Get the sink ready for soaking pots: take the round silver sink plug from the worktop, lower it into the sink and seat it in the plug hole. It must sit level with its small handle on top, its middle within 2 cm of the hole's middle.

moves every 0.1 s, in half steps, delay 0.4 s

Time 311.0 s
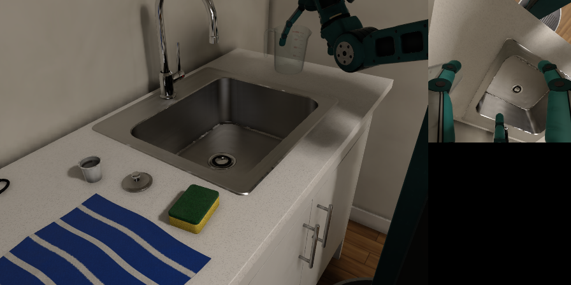C533 R566587516500600500441500419148t500416653i573542653m427542653e579574459

hold
R492502494500496500500t500506500i495497500m505497500
R480504484502492500500t500512500i490494500m510494500
R462508470502484500500t500511500i490494500m510494500
R444512456502476500500t500509500i491495500m509495500
R430516442502470500500t500506500i491495500m509495500
R424518436502468500500t500505500i491495500m509495500
R422518432502466500500t500505500i491495500m509495500
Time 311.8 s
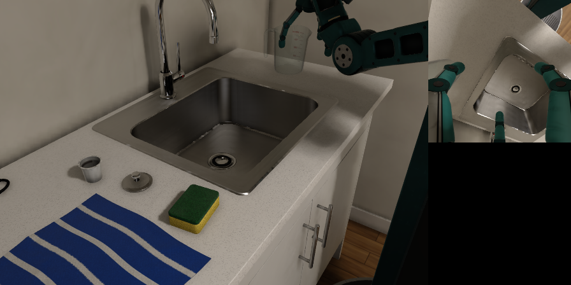C533 R564587514500600501443500418139t500422653i567539653m433539653e578575458

R422518430502466500500t500507500i491495500m509495500
R422516430502466502500t500508500i491495500m509495500
R422516432502466502500t500508500i490494500m510494500
R422516430500466502500t500508500i490494500m510494500
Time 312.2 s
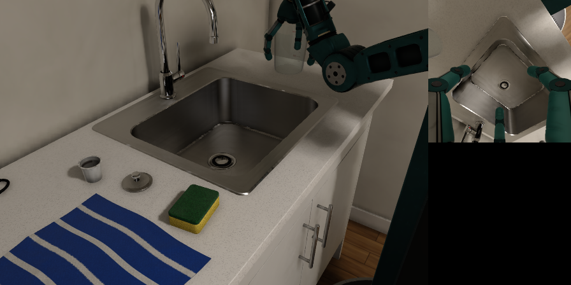C533 R550590503500600502462502408114t500432653i556532653m444532653e571581449

R424516430500468502500t500508500i490494500m510494500
R424516430500468500500t500508500i489494500m511494500
R424516428500466500500t500509500i489494500m511494500
R424516428500466502500t500512500i489494500m511494500
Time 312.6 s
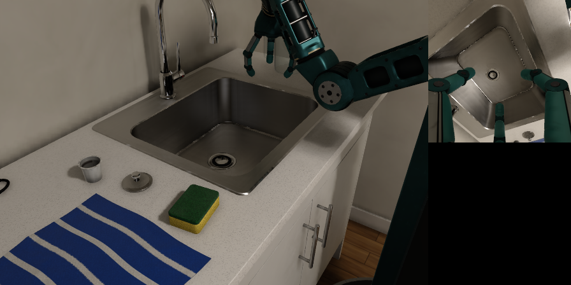C533 R530595486498600504490504401089t500442653i544525653m456525653e564586438

R426516428500468502500t500512500i495497500m505497500
R426514426502466502500t500513500i496498500m504498500
R426514426502466502500t500502499i497498499m503498499
R428516426500466502500t500509497i486492495m514492495
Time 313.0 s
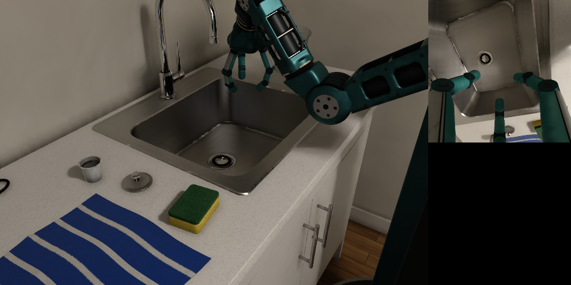C533 R513598470497600504516504401062t500453653i531518653m469518653e558588428

R428516428500466504500t500504500i499500500m501500500
R426516428500468504500
R424514428500468502500t500499501i504502501m496502501
R424514428502466502500t500501500i503502500m497502500
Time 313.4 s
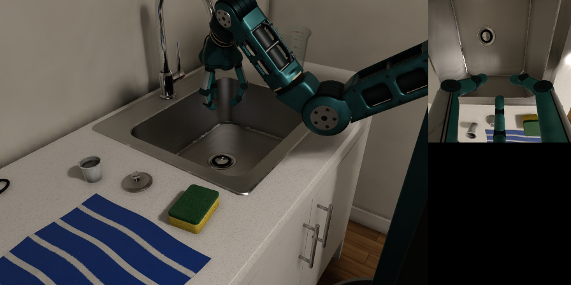C533 R499601456496600504537505407047t500465653i526515653m474515653e553589418

R426516426502466504500
R426516426500466504500t500502500
R426516428500468504500
R428514432502468504500
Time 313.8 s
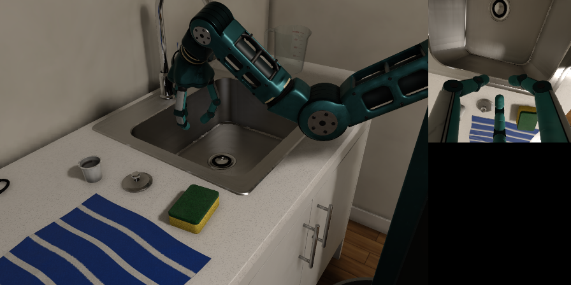C533 R480605438494600503562506422041t500469652i524514652m476514652e548586410

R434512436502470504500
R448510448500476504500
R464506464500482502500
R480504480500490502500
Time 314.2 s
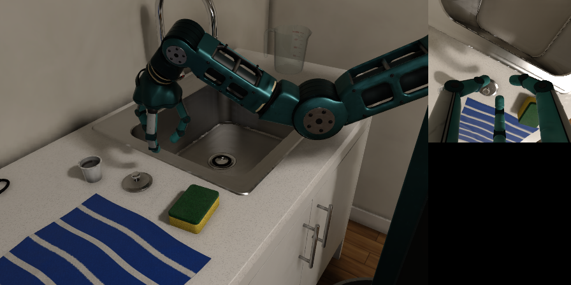C533 R464609422492600502579508440042t500471652i525515652m475515652e543581402

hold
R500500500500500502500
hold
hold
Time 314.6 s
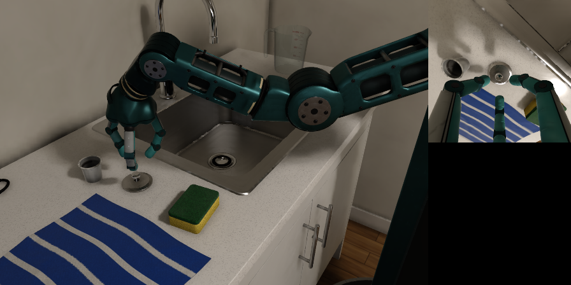C533 R454611412491600501588509454042t500471652i525515652m475515652e538573398

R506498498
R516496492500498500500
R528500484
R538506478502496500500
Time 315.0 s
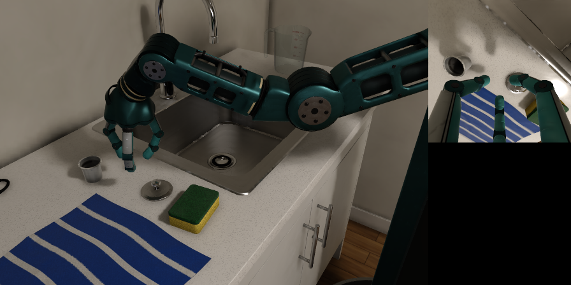C533 R453611411490599501588510454042t500471652i525515652m475515652e538573397

R536514478
R524520486500498500500
R512516494
hold
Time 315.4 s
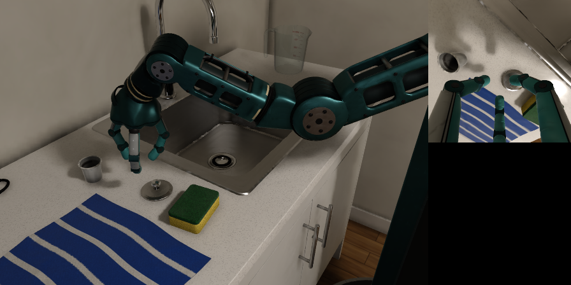C533 R458611409489599501589510455042t500471652i525515652m475515652e540577396

hold
hold
R502500500
R508506496
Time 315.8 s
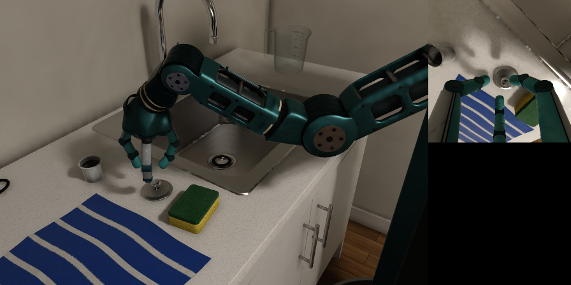C533 R462614406489599502590511457042t500471652i525515652m475515652e545585394

R514514492498500500500
R512524492
R508534496
R502532498500500498500
R500522498
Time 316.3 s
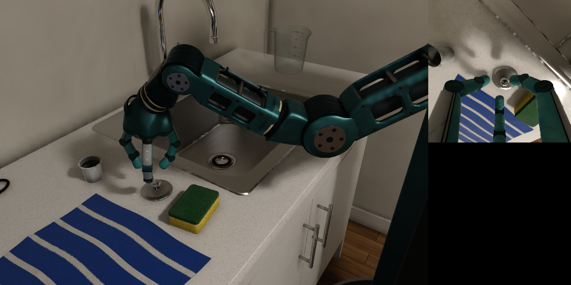C533 R463615406489599502590510457042t500471652i525515652m475515652e545586394

R500512500
hold
hold
hold
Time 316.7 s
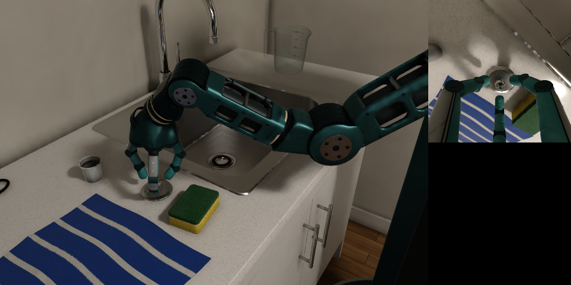C533 R465621405490599501590509457042t500471652i525515652m475515652e548589394

Rt500505500i497498500m503498500
hold
Rt500505500
Rt500505500i497498500m503498500
Rt500505500i497498500m503498500
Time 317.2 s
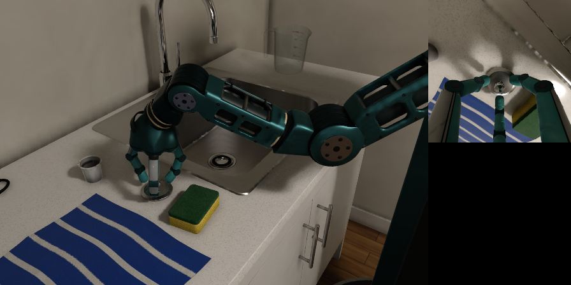C533 R465622405490600501590509457042t500471652i525515652m475515652e548590394

Rt500505500i497498500m503498500
Rt500505500i497498500m503498500
Rt500505500i497498500m503498500
Rt500505500i497498500m503498500
